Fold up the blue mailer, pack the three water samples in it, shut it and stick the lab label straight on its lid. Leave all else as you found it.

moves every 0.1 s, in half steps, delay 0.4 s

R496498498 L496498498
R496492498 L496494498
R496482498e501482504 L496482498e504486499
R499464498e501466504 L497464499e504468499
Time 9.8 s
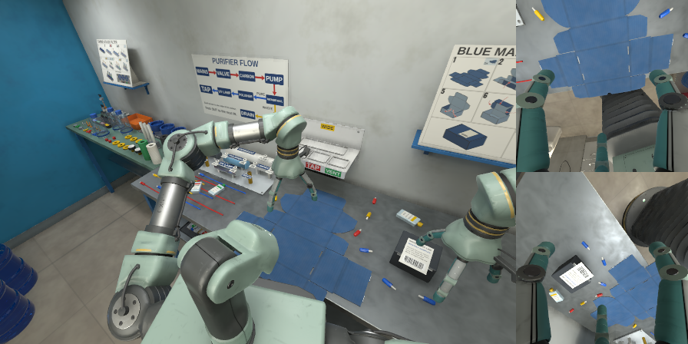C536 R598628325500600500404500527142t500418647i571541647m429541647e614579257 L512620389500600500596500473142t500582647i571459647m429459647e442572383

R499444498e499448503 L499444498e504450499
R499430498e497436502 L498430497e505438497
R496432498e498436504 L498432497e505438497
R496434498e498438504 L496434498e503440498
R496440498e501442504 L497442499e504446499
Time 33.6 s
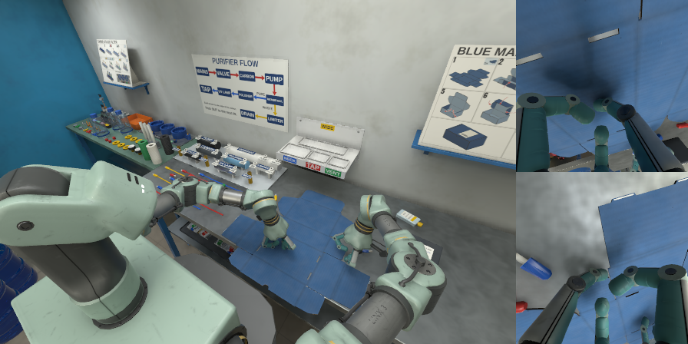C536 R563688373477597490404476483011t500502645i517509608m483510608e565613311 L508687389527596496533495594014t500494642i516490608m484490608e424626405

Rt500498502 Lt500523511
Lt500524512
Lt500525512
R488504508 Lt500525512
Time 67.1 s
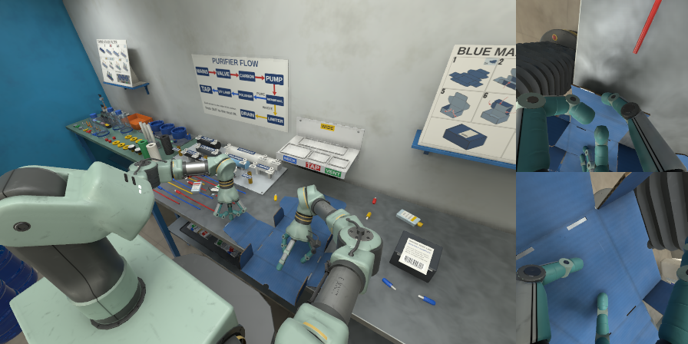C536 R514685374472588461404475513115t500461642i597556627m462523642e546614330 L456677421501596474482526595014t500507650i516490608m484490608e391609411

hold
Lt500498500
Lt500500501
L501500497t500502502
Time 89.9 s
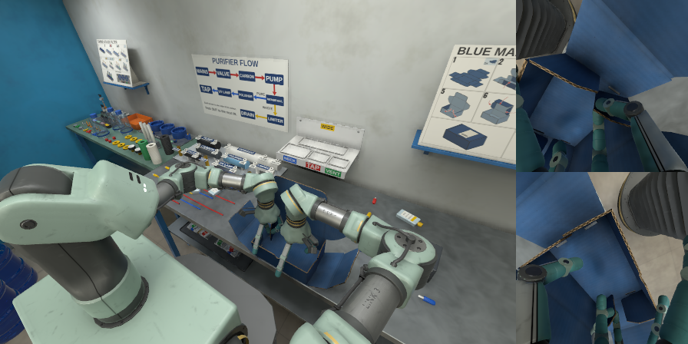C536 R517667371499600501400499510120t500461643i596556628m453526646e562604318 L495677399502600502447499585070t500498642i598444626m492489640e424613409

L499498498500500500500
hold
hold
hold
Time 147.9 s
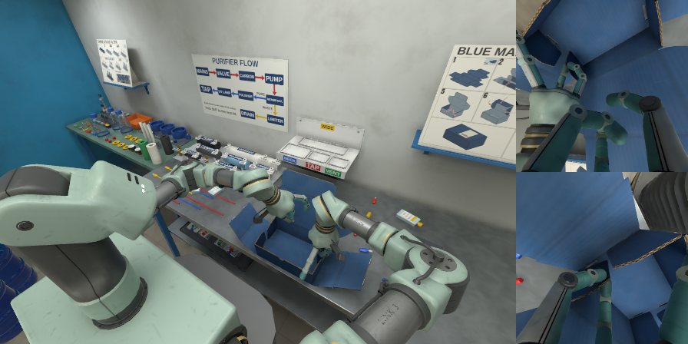C536 R539676371501600502402500520072t500499643i601560622m493510638e569604308 L519645387551583522429526566036t500515640i482511599m465479647e429611408

L371494560481554540500
L372496561482550534500
L373504566484540526500
L375510569487528516500
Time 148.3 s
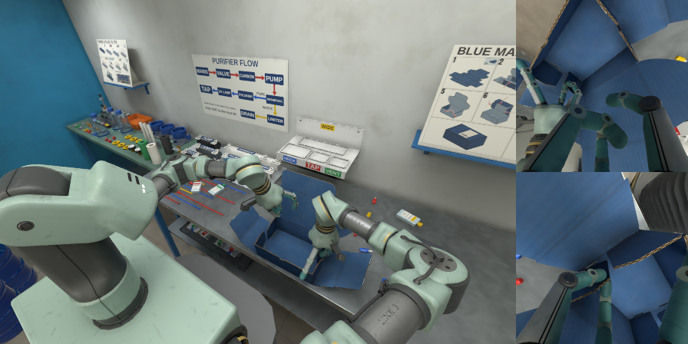C536 R539676371501600502402500520072t500499643i601560622m493510638e569604308 L506645393539591510438518577035t500515640i482510595m464479647e421606411

L376518574490516507500
L380524576493508500500
L382534576494504495500
L386548574494502492500
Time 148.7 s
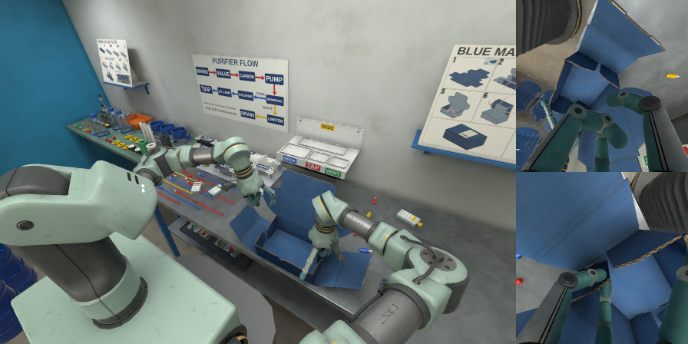C536 R539676371501600502402500520072t500499643i601560622m493510638e569604308 L488645401524597496455515588035t500515640i482510595m464479647e405600414

L391562571493500490500
L407564559495500489500
L438546540
hold
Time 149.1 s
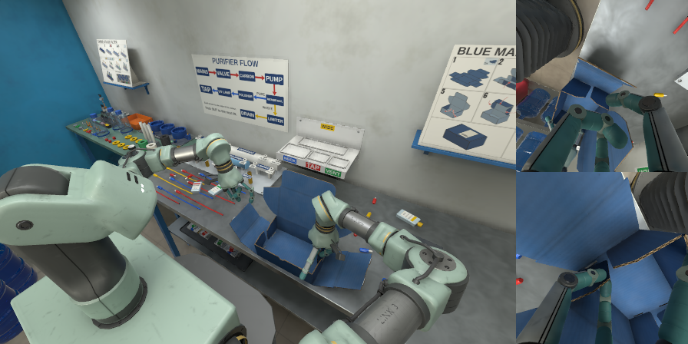C536 R539676371501600502402500520072t500499643i601560622m493510638e569604308 L467649414523597488461520590035t500515640i482510595m464479647e386600412

L489508505
L498502501
hold
hold
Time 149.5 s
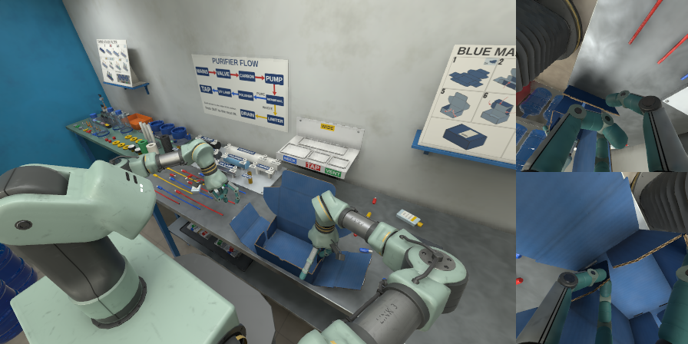C536 R539676371501600502402500520072t500499643i601560622m493510638e569604308 L454658423527595486462524589035t500515640i482510595m464479647e372604407

hold
hold
L502498496
hold
hold
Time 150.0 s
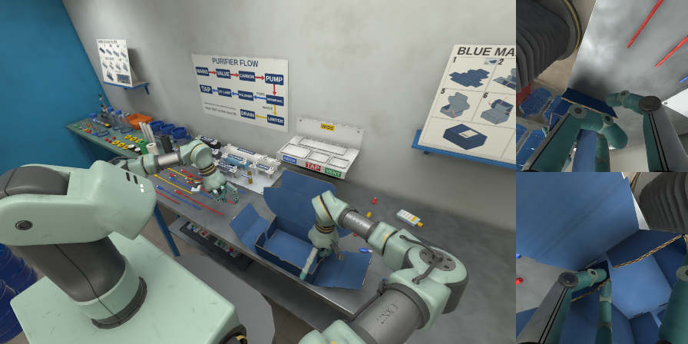C536 R539676371501600502402500520072t500499643i601560622m493510638e569604308 L452659424528595486462525589035t500515640i482510595m464479647e370604407

L503496498
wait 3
L502538499
L503578498
L517604486497500499500e518546498
L538600474498500497500
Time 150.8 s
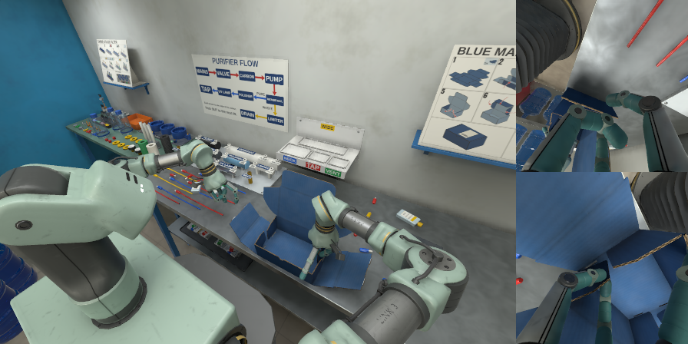C536 R539676371501600502402500520072t500499643i601560622m493510638e569604308 L453659424528595486462525589035t500515640i482510595m464479647e370604407

L566570455495500493500
L586536441494500492500
L589500439490500485500
L581478444487500477500
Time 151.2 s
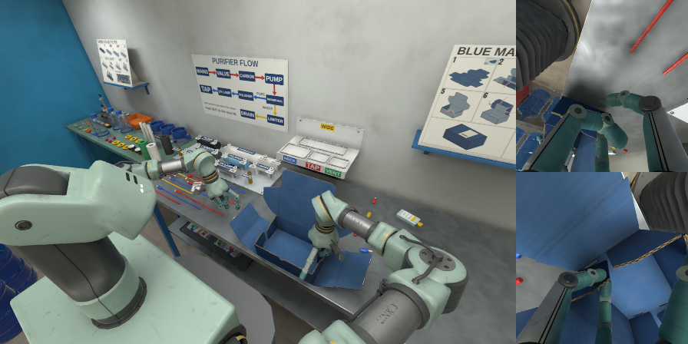C536 R539676371501600502402500520072t500499643i601560622m493510638e569604308 L454670423528595485462525589035t500515640i482510595m464479647e371608406

L571468451482500471500
L568468453479500466500
L568474453476500465500
L570480454474502462500m501499501
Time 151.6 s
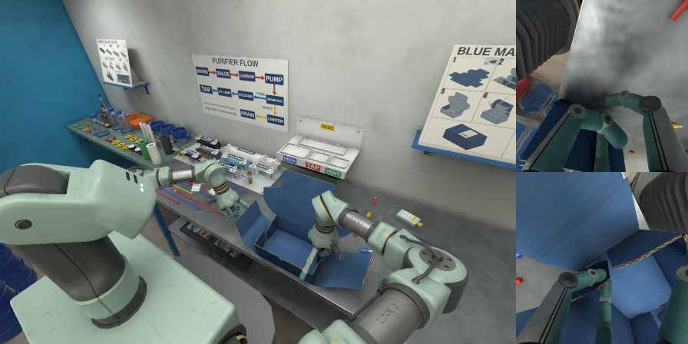C536 R539676371501600502402500520072t500499643i601560622m493510638e569604308 L466676415533593481464531588035t500515640i482510595m464479647e378615407

L572488453476502461500m500498501
L571494451476500461500m499497501
L570504450482500466500m497496501
L566510452487498475500m496495501
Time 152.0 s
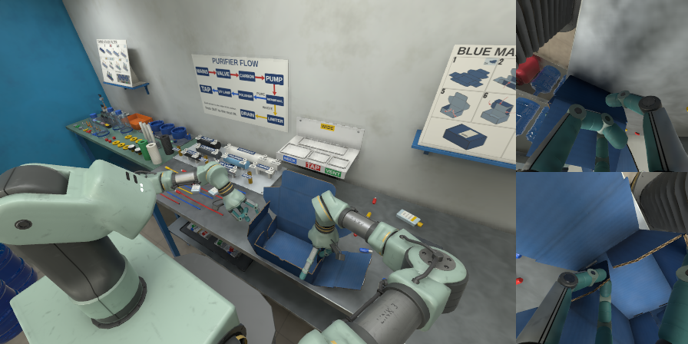C536 R539676371501600502402500520072t500499643i601560622m493510638e569604308 L477671408548583472471546584034t500515640i482510595m465480646e380619406

L552512462m493494501
Lm494496500
L514504488499500498500m497501499
Lt500498497m502506498
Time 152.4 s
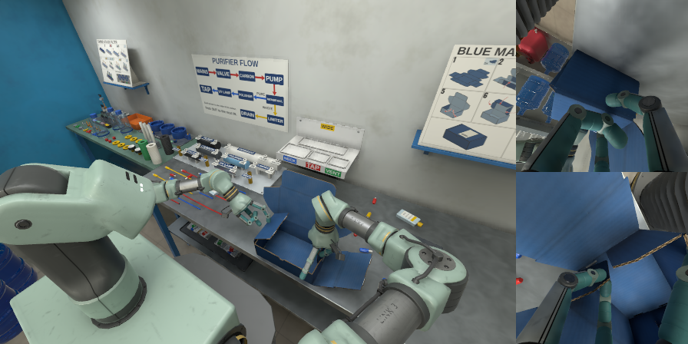C536 R539676371501600502402500520072t500499643i601560622m493510638e569604308 L488670400563568462482560578034t500515640i482510595m465479647e382628404

Lm506510498
Lt500499497m510513497
Lt500496497m512513498
Lt500494496
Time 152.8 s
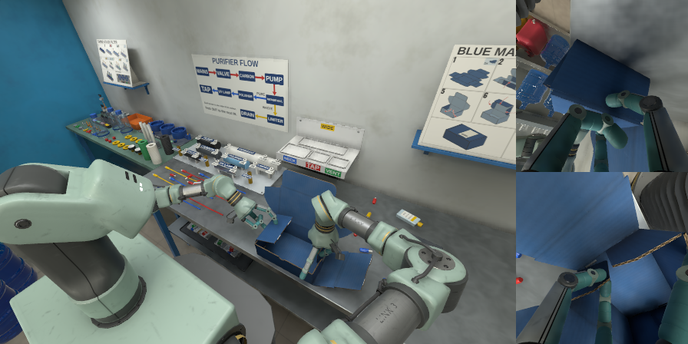C536 R539676371501600502402501520072t500499643i601559622m493510638e569604308 L492671398567564462484563576040t500515639i482510595m459474647e385632402

Lt500490494m511505500
hold
hold
hold
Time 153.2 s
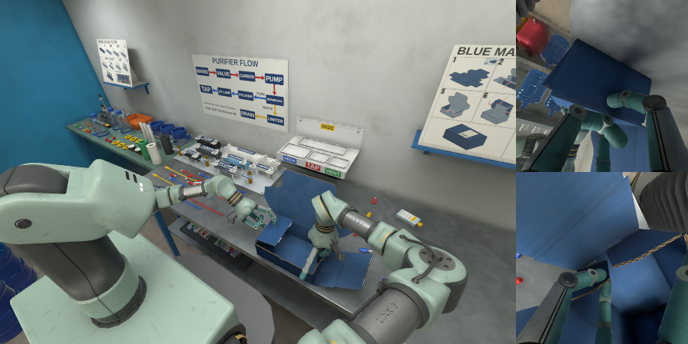C536 R539676371501600502402500520072t500499643i601559622m493510638e569604308 L493671397567564462484563576035t500517636i482510595m465484645e385632402

hold
R504512499 L509502489513502523500
R504510499 L513506486527502542500
R504504499 L516506484539500560500
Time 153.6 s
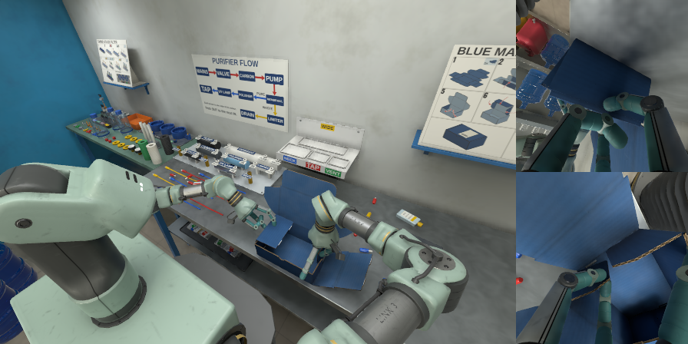C536 R539676371501600502402500520072t500499643i601559622m493510638e569604308 L493671397567564462484563576028t500511632i482510595m468485646e385632402

R506502501 L516508484545498569500
R504500502 L512508489546498570500
L510508493546498570500
R501500502 L507508495548498569500
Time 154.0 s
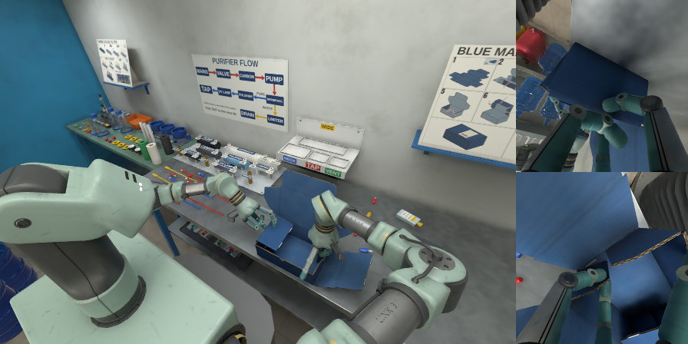C536 R539676371501600502402501519072t500499643i602559622m493510639e570604308 L493672397559573466478555580027t500509631i482510595m469485646e388630404

R501500502 L507506495545496566500
L505504497534496549500
R501500502
L500500500
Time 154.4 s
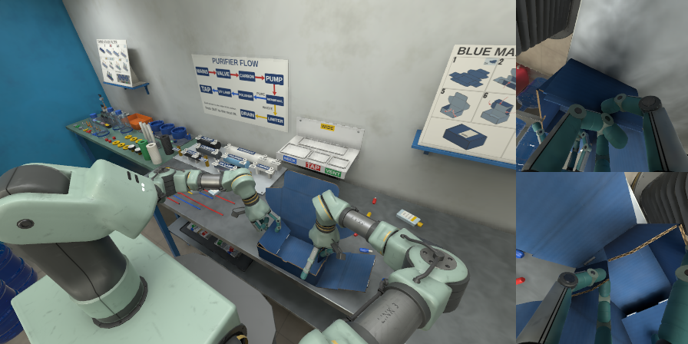C536 R539676371501600502402501520071t500498643i601559623m492509639e570604308 L494674396529595486463525590024t500508630i482510595m471485646e404618410

hold
L498502501502500503500
hold
Lt500507508m505501502
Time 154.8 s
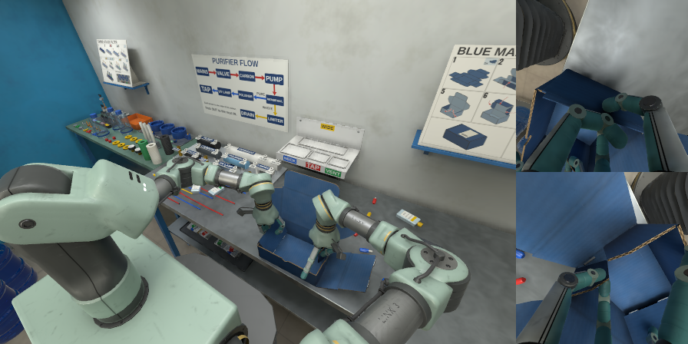C536 R540676371501600502402501520071t500498644i600559623m492509639e569604308 L494674396505600503459500591025t500510632i482510595m472485646e422608411

Lt500510510m507503502
Lt500513510
L494500502t500506504
Lt500499500m505503500
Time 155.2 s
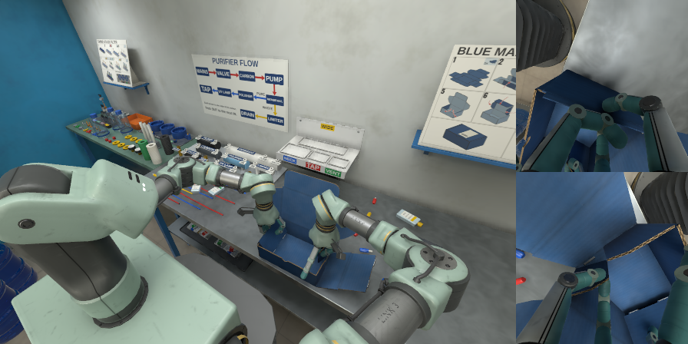C536 R539676371502600502402501520071t500498644i600559623m492509639e569604308 L494674396504600503459499591025t500509632i482510595m472485646e424608410

Lt500495498m505502500
Lt500495498m506502501
hold
Lm506503500
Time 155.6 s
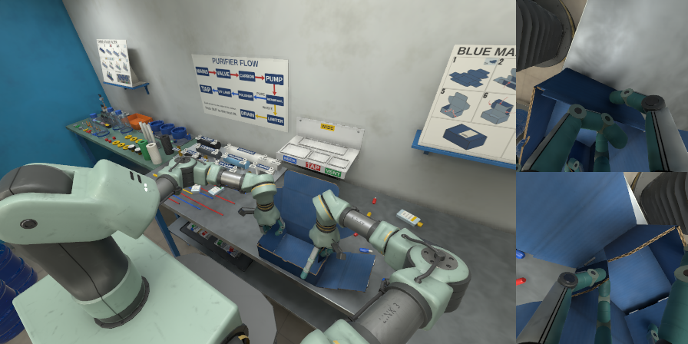C536 R540676371501600502402501520071t500498644i600559624m492509639e569604308 L495675396504600504459498591030t500521642i482510595m476486648e424608410

hold
hold
Lt500498497m510507498
Lt500499497m511508497
Lt500500498
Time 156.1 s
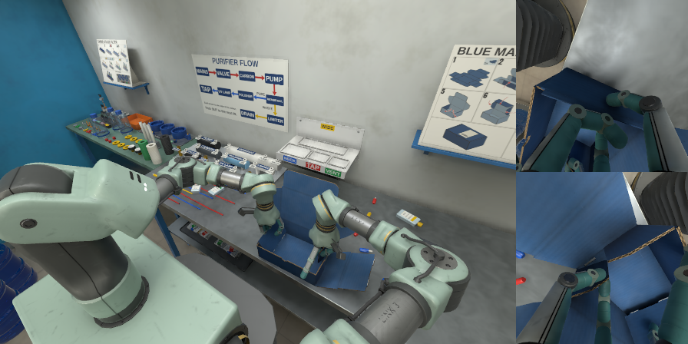C536 R539676371501600502402501520071t500498644i600559624m492509639e569604308 L495674396504600504459498591026t500516640i482510595m477485650e424607410

Lt500500498
Lt500498497
Lt500496496
Lt500494495
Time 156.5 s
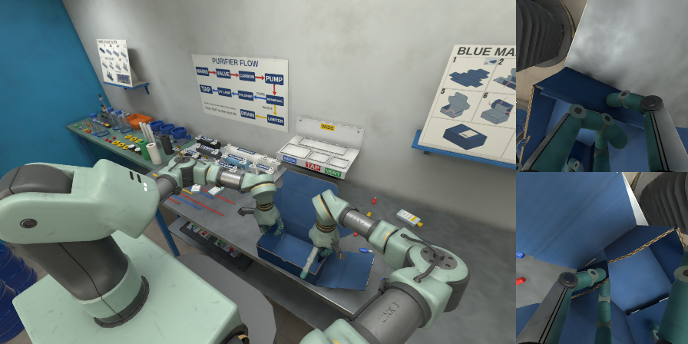C536 R539676371501600502402501520071t500498644i599560624m492509639e569604308 L495674396504600504459498591024t500516639i482510595m480487650e424608410

Lt500491495
hold
hold
Lt500498502
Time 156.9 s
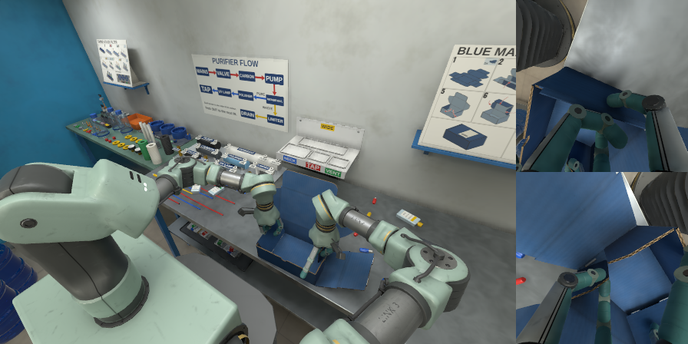C536 R539676371501600502402501520071t500498644i599560624m492509639e569604308 L495675396504600504459498591024t500516637i482510595m480487650e424608410

Lt500497501i499501499
Lt500497500
Lt500496497
Lm506506496
Lt500497497i500500501m514511494
Lt500498497
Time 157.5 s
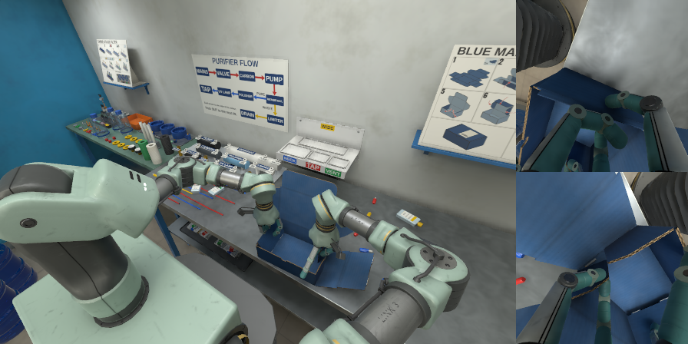C536 R539676371501600502402501520071t500498644i599560624m492509639e569604308 L494675396503600504459498591023t500514638i482510595m481486650e424607410

Lt500499497
hold
Lt500497496
Lt500494496
hold
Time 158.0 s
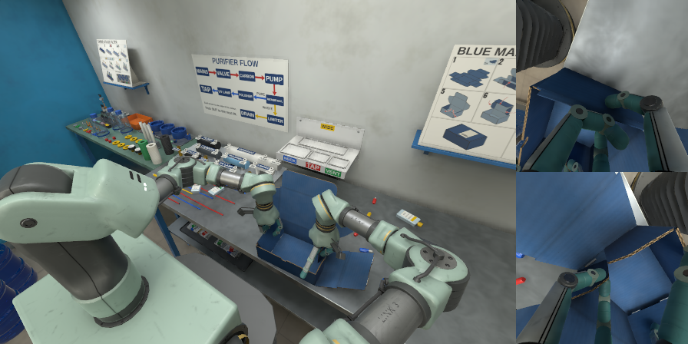C536 R539676371501600502402501520071t500498644i599560624m493509639e569604308 L494675396503600504459498591023t500514637i482511595m481486650e424608410

hold
hold
Lt500498503i501499500m506506497
Lt500496502m514511493
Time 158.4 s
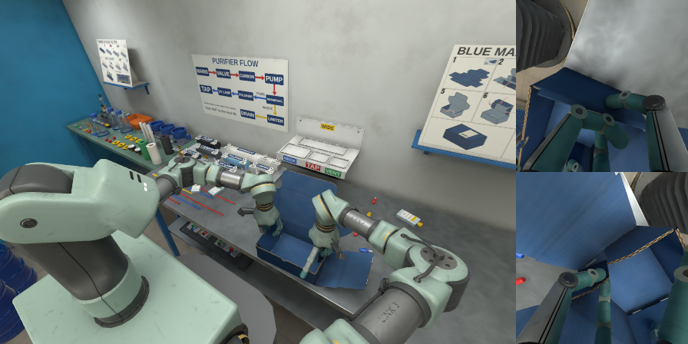C536 R539676371501600502402501520071t500498644i599560624m493509639e569604308 L494675396503600504459498591023t500516636i482511595m482487650e424608410

Lt500494501
Lt500493498
Lt500493495
Lt500496496
Lt500499497
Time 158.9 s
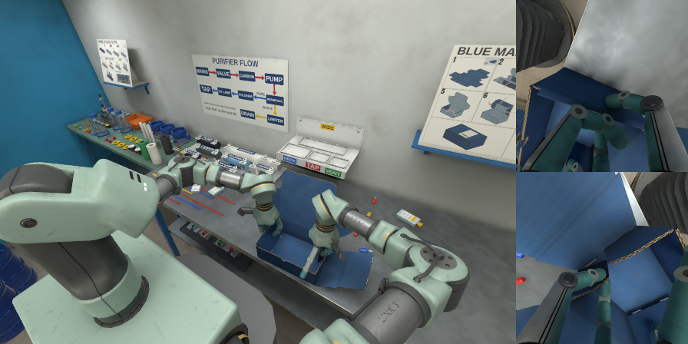C536 R539676371501600502402501520071t500498644i599560624m493509639e569604308 L494675396503600504458498591022t500515638i482510595m482487650e424607410

hold
hold
hold
hold
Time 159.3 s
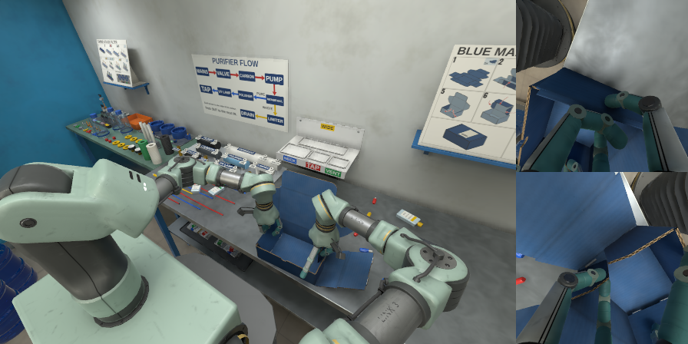C536 R539676371501600502402501520071t500498644i599560624m493509639e569604308 L494675396503600504458498591021t500513638i482510595m483486650e424607410

Lt500489502
Lt500490502
hold
Lt500492498m513512493
hold
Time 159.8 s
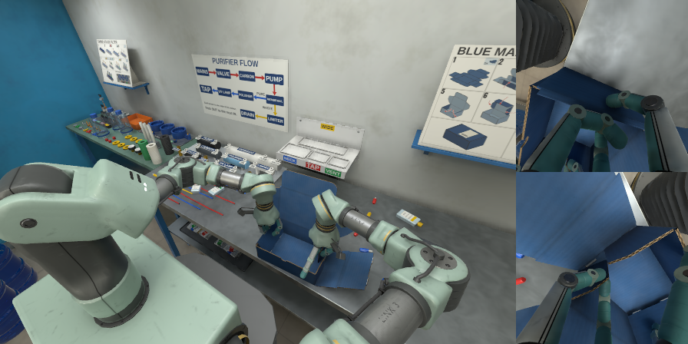C536 R539676371501600502402501520071t500498644i599560624m493509639e569604308 L494675396503600504459498591021t500515637i482510595m483488650e424608410

Lm512513493
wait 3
Lt500511500m501500500
Lm501500500
Lm501500500
Lt500510499m501500500
Lt500511500
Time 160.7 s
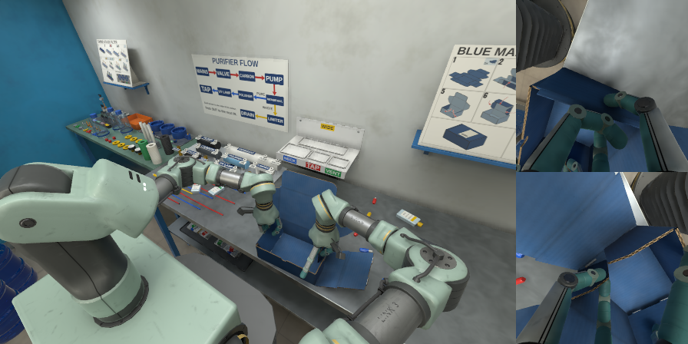C536 R539676371501600502402501520071t500498644i599560624m493509639e569604308 L494674397503600504458498591020t500512642i482510595m484486650e424607410

Lt500508500
hold
hold
hold
